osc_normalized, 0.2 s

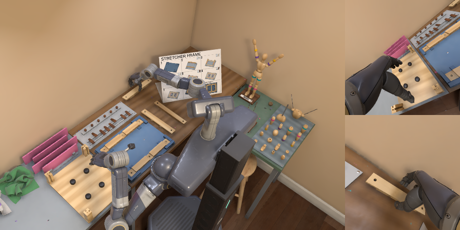R 745 -283 33, 0 0 -100, 100 2 0, 53, tips 15 13 124, 23 81 126, 6 80 125, -10 40 66, -21 39 60. L 348 321 203, 0 0 -100, -100 0 0, 96, tips 15 12 123, 21 -106 124, 4 -106 125, -13 -107 122, -28 -104 102. Base. Camera -337 828 1571, 37 -54 -76, -76 -64 9

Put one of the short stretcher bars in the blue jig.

[0.009, -0.006, -0.105, 0.000, 0.000, 0.000, 0.09, -0.001, 0.028, 0.000, 0.000, -0.032, -0.006, 0.007, -0.022, 0.000, 0.000, 0.000, 0.000, 0.000, 0.000, 0.000, 0.000, 0.000, 0.000, 0.000, 0.000, 0.000, -1.00, 0.000, 0.000, 0.000, 0.000, 0.000, 0.000, 0.000, 0.000, 0.000, 0.000, 0.000, 0.000, 0.000, 0.000, 0.000, 0.000, 0.000, 0.000]
